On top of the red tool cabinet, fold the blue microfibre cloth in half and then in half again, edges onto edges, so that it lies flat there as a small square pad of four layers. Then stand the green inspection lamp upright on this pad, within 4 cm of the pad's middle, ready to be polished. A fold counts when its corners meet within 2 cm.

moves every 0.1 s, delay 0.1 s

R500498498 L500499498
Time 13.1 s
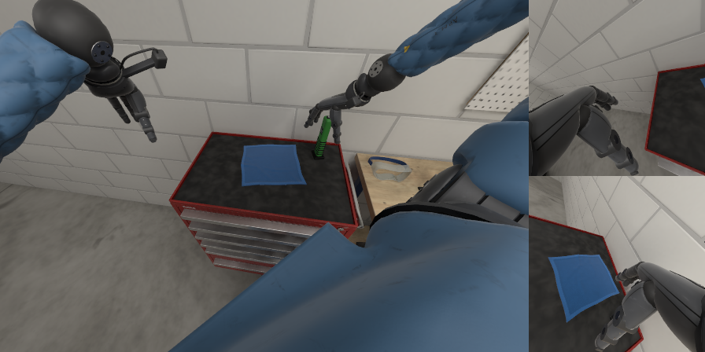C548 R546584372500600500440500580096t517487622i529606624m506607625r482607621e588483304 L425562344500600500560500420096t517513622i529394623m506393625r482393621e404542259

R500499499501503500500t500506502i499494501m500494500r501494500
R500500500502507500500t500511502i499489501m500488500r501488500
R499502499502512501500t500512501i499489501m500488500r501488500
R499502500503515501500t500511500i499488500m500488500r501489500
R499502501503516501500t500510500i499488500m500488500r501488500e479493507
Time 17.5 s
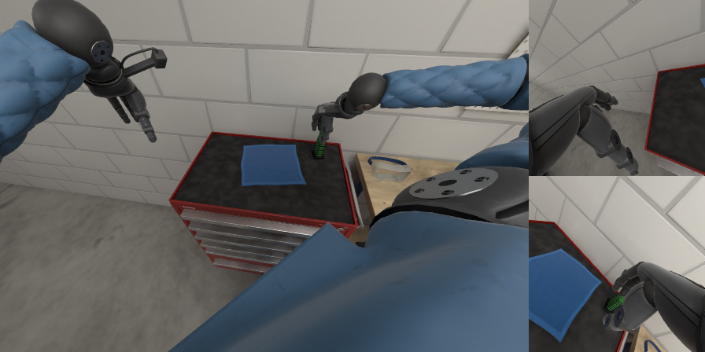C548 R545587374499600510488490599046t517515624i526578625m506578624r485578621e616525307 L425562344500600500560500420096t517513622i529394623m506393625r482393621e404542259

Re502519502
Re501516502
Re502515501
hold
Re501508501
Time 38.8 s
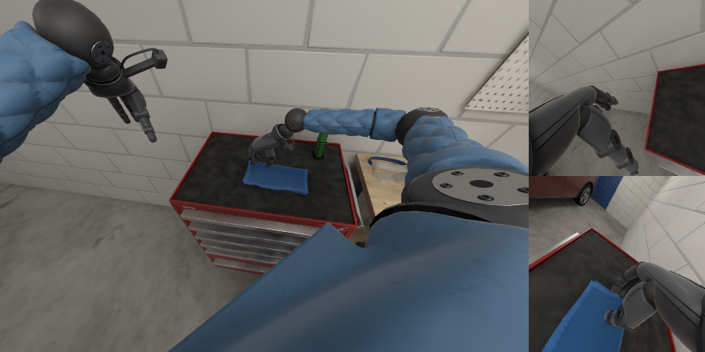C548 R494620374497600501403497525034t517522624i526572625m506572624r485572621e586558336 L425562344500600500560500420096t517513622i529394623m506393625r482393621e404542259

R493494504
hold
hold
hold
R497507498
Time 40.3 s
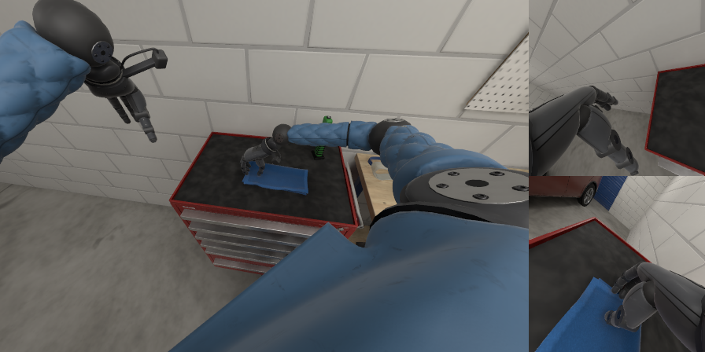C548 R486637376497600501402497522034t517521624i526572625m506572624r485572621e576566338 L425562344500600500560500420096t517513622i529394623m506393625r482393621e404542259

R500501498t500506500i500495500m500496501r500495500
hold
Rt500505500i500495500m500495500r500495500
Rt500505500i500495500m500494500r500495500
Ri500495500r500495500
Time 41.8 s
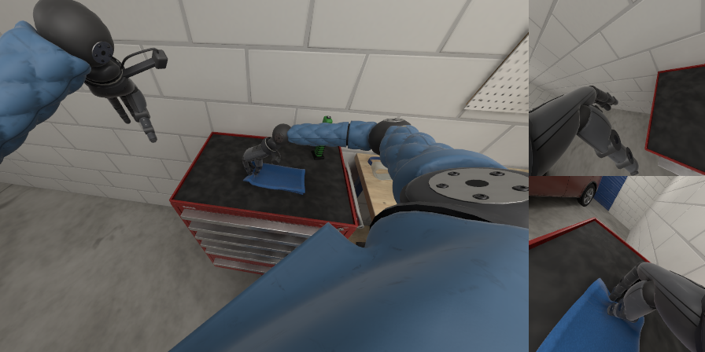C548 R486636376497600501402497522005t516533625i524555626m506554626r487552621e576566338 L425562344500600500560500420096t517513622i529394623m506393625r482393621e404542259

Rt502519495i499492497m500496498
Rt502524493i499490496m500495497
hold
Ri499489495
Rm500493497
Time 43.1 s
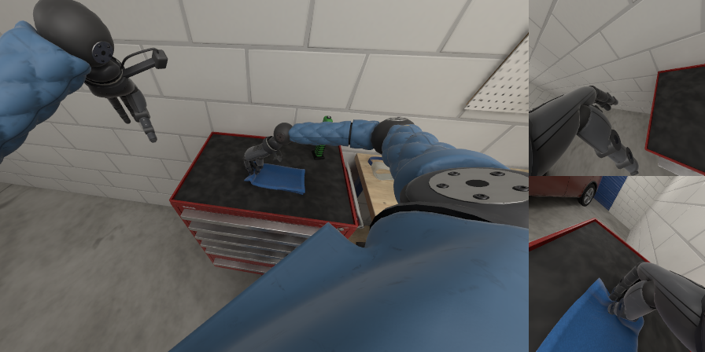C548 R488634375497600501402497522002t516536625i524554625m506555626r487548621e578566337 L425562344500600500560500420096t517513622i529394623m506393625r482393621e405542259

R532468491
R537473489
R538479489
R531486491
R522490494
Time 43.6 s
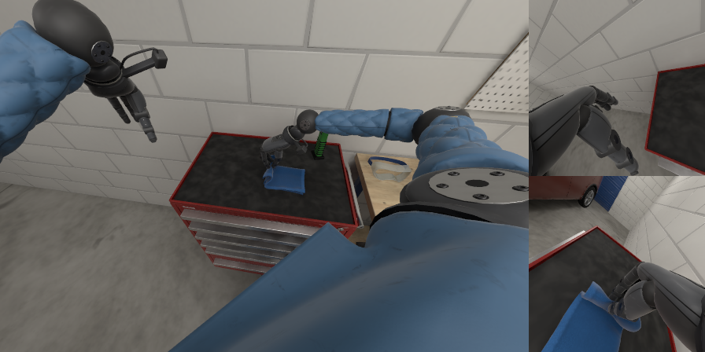C548 R506621371497600501402497522002t516536625i524554625m506555626r487548621e594556331 L425562344500600500560500420096t517513622i529394623m506393625r482393621e404542259

R511494496
hold
hold
hold
R500498498
hold
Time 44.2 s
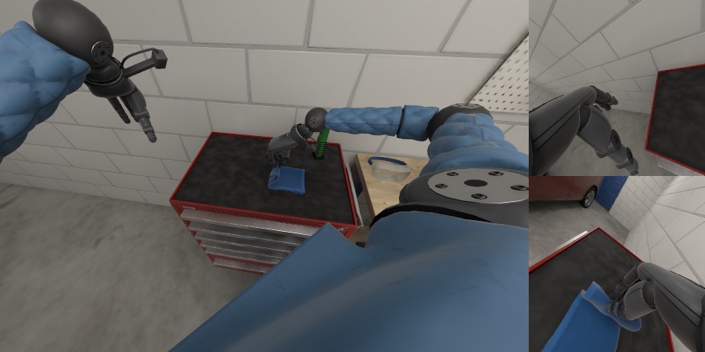C548 R510620370497600501402497522002t516536625i524554625m506555626r487548621e599553328 L425562344500600500560500420096t517513622i529394623m506393625r482393621e404542259

hold
hold
R509501496
R518504494
R521508494
R519512494
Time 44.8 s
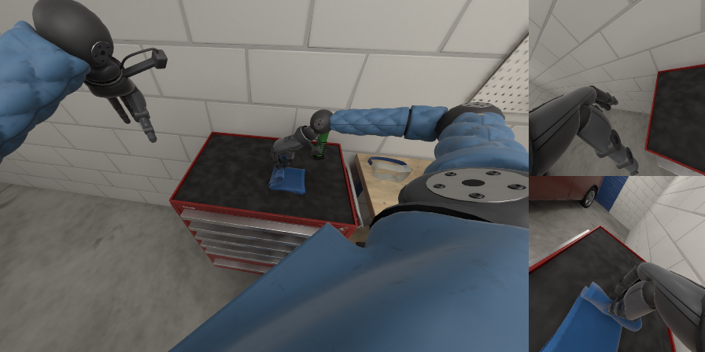C548 R515621369497600501402497522002t516536625i524554625m506555626r487548621e601551326 L425562344500600500560500420096t517513622i529394623m506393625r482393621e404542259

R516516495
R512517496
R509515497
R506512497
R503505497
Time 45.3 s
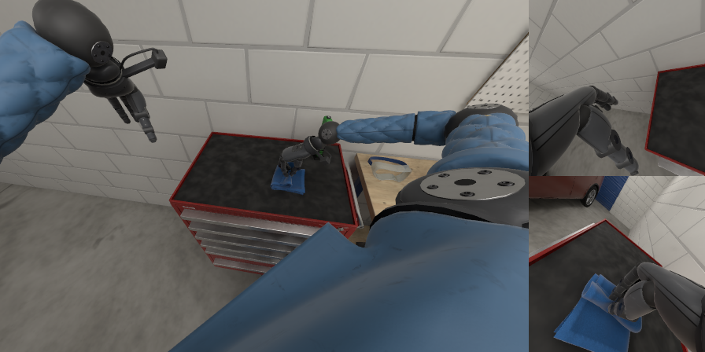C548 R522630368497600501402497522002t516536625i524554625m506555626r487548621e604551324 L425562344500600500560500420096t517513622i529394623m506393625r482393621e404542259

hold
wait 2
R500499499t502518494i499490496m500494497r500502500
Rt502508497i500498498m500501498r499507500
Rt501497499i501508500m500508499r499514500
Rt501493499i501510499m500509499
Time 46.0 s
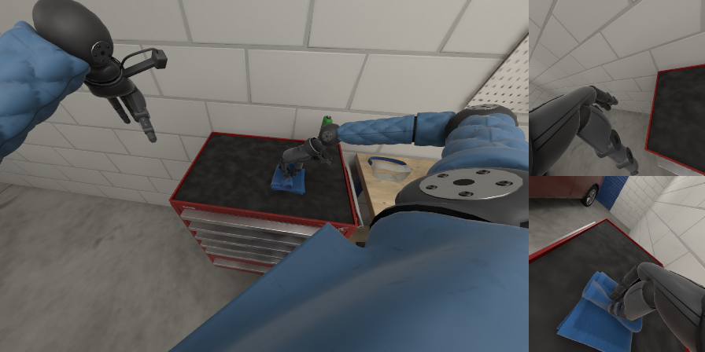C548 R523631368497600501402497522004t516536624i524555625m506557625r487551621e604551324 L425562344500600500560500420096t517513622i529394623m506393625r482393621e404542259

Rt501492499i501510499m500508499r499507499
Rt500494500m500504500r499506500
Rt500498500i500502500
hold
R501493497499500497500t500494500i500505500m500506500r499508500
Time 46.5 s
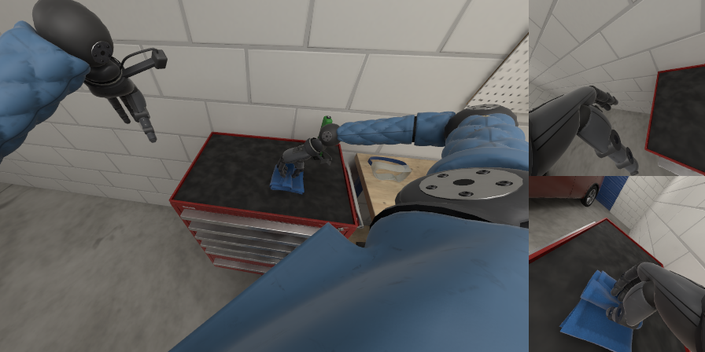C548 R523631368497600501402497522021t517528623i525566624m506565624r486564621e604551324 L425562344500600500560500420096t517513622i529394623m506393625r482393621e404542259

R503485496498500491500t500490500i501509500m500510500r499510500
R501481496497500486500t500495500i500505500m500505500r500505500
R493482497496500484500t500493500i501507500m500507500r499507500
R488490498497500484500t500490500i501510500m500510500r499510500
R487501498498500487500t500488500i501512500m500512500r499512500
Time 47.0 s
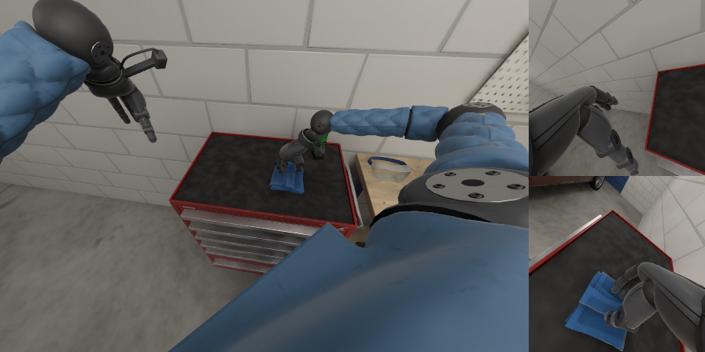C548 R523624367518598496404519521039t517519623i526574624m506575625r485574621e602551326 L425562344500600500560500420096t517513622i529394623m506393625r482393621e404542259

R495508497498500491500
R507509495
R516505494
R520502493r500501500
R521500493
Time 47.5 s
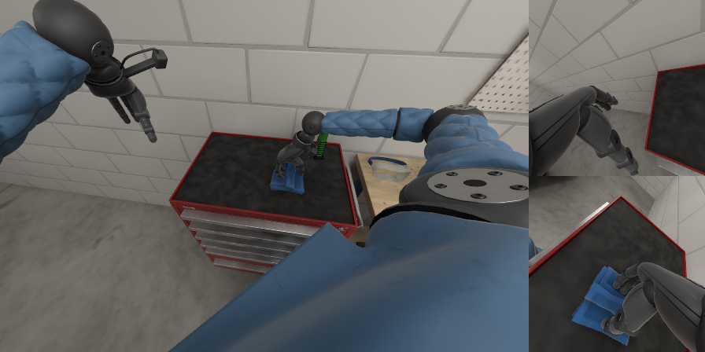C548 R525628365529596494407530521059t517509623i527585624m506585625r484585621e598554329 L425562344500600500560500420096t517513622i529394623m506393625r482393621e404542259

R521499494
R520499493
R520499493
R521498494
R521499494
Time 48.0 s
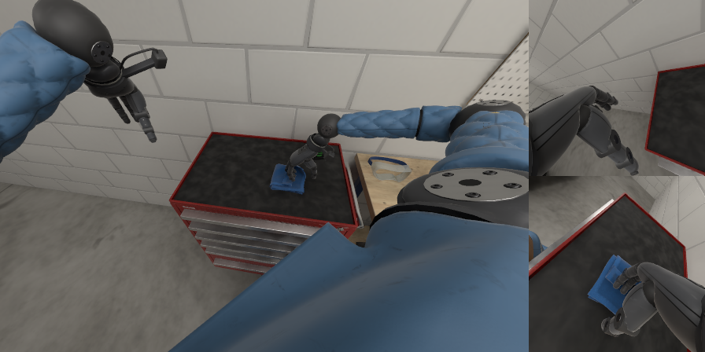C548 R537628362529596494407529521060t517509623i527585624m506585624r484585621e605549323 L425562344500600500560500420096t517513622i529394623m506393625r482393621e404542259

R521500493
R520499494
R519495497
R516489503
R510486511
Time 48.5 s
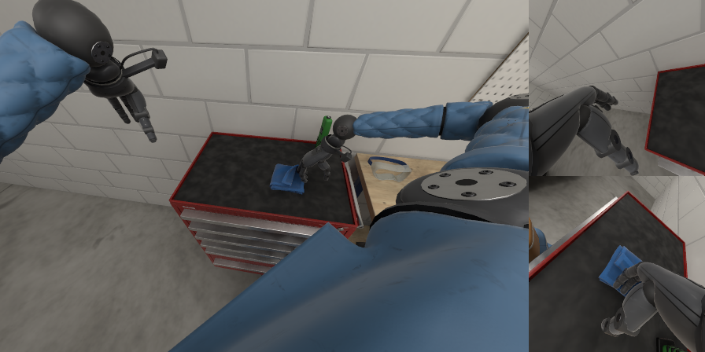C548 R548628361529596494407529521060t517509623i527585624m506585624r484585621e611543318 L425562344500600500560500420096t517513622i529394623m506393625r482393621e404542259

R501487520
R495496519
R495509512
R497516505
R499517500
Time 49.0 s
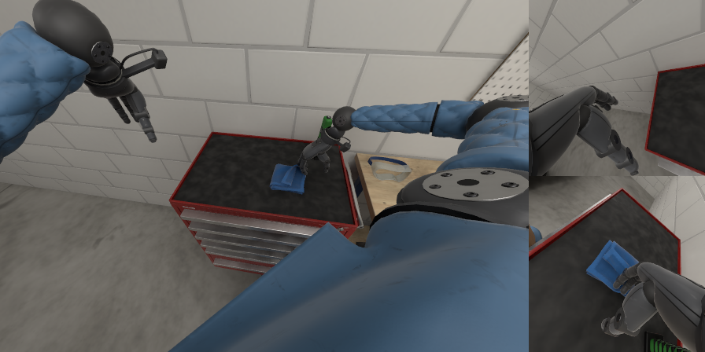C548 R548627369529596493407529520060t517509623i527585624m506585624r484585621e609545320 L425562344500600500560500420096t517513622i529394623m506393625r482393621e404542259

R500512498
R500505498
hold
hold
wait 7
R500485498501500504500t500503500i500497500m500498500r500498500
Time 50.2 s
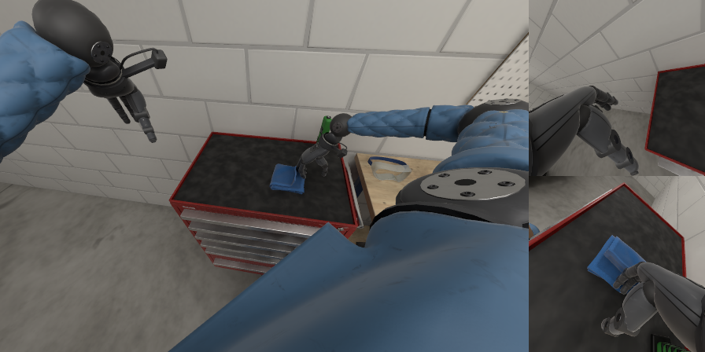C548 R548632369529596494407529521060t517509623i527585624m506585624r484585621e607547321 L425562344500600500560500420096t517513622i529394623m506393625r482393621e404542259

R499472498502500508500t500502500i500498500m500499500r501494500
R491468497503500511500t500508500i500496500m500498500r501493500
R481473495504500514500t500503500m500496500r500497500
R471483494503500514500t500506500i500497500m500498500r500497500
R466493494502500512500t500499500m500498500r500501500
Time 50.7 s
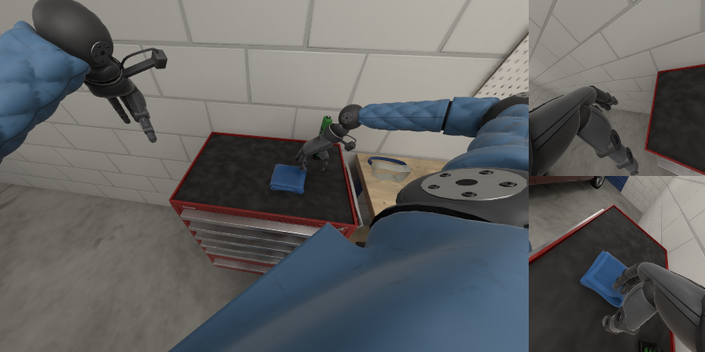C548 R543621369513599498403513521051t517514623i527581624m506583625r485579621e611542317 L425562344500600500560500420096t517513622i529394623m506393625r482393621e404542259

R470499494502500509500t500499500m500499500
R479499495502500507500
R489499496
hold
hold
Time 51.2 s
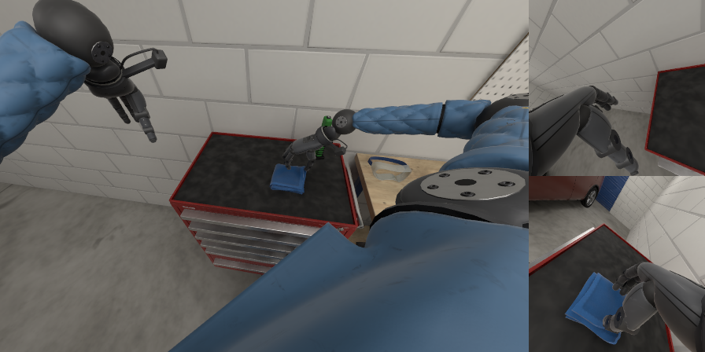C548 R530619367498600501402498522050t517514623i527580624m506580625r484580621e610544318 L425562344500600500560500420096t517513622i529394623m506393625r482393621e404542259

R500498499
R501498499t500497500i500503500m500503500r500503500
R508499500499500495500t500495500i500505500m500505500r500505500
R516500502497500489500
R521500504497500485500
R523501505497501484500
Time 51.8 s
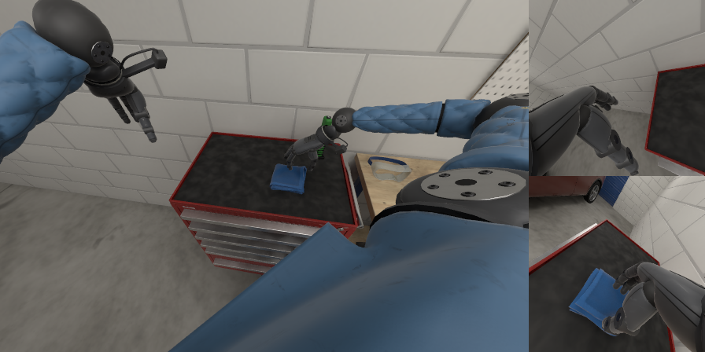C548 R534620367505600498402506521058t517510623i527584624m506584625r484584621e610544319 L425562344500600500560500420096t517513622i529394623m506393625r482393621e404542259

R521506504497500485500
R517511503497500488500
R510515501498500493500
R504518500500500497500
R501517500
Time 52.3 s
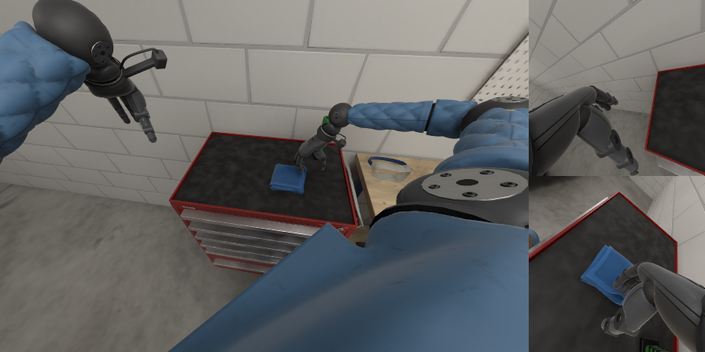C548 R544625370528596493407529521059t517509623i527584624m506585625r484585621e607547322 L425562344500600500560500420096t517513622i529394623m506393625r482393621e404542259

R500514499
R500508498
hold
hold
hold
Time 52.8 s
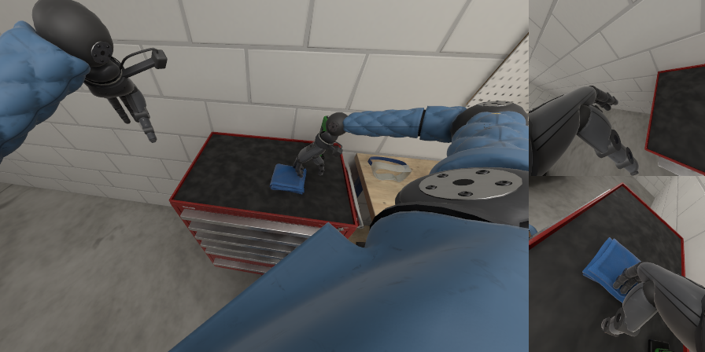C548 R545632370529596494407530521059t517509623i527584624m506585625r484585621e606549323 L425562344500600500560500420096t517513622i529394623m506393625r482393621e404542259

R500486499i500501501
R500472499500501500500t500498500i500502501m500501500r500502500
R501460500501506501500t500496500i500504500m500503500r500504500
R501454500502510502500m500503500
R502455502503514503500
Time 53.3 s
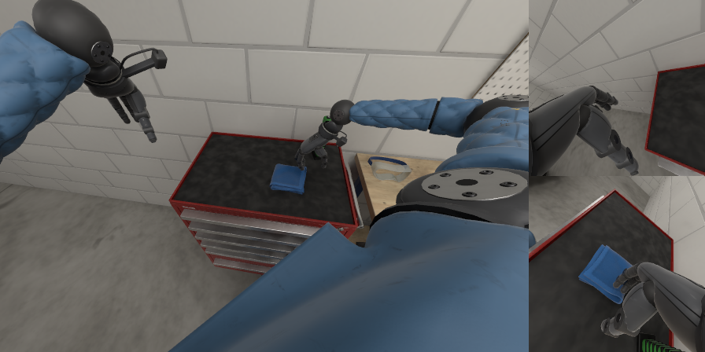C548 R545619371527596493408528527064t517506623i527587625m506587625r484587621e608545320 L425562344500600500560500420096t517513622i529394623m506393625r482393621e404542259

R502459503503517503500
R502461504503518503500
R503461504503518503500
R503462505504517503500
R503462505504517503500
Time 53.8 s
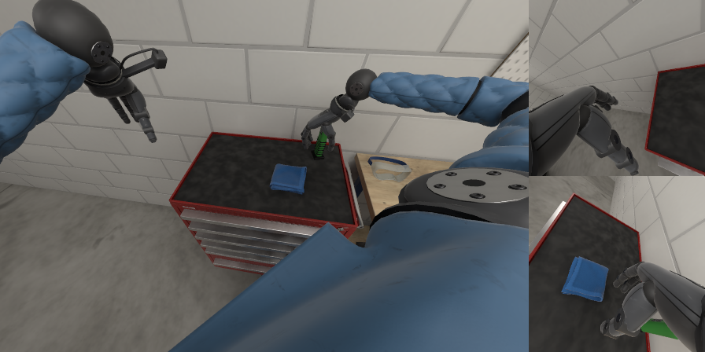C548 R546597373519598491420521556067t517505623i527589625m506588625r484588621e613538314 L425562344500600500560500420096t517513622i529394623m506393625r482393621e404542259

R505464508504518503500
R506468511503518503500
R509475517503517503500
R511483522504517503500
R513490526504518503500
